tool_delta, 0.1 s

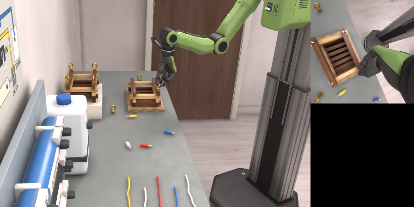R 45 653 1585, -46 80 -38, 62 60 50, 5, tips 14 36 126, 22 54 126, 4 58 127, -10 40 66. Base. Camera 784, 2 43 90, 100 -5 0

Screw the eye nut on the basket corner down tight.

R499501500501498496495t499501500i500499500m500497499r500500500 B500500500
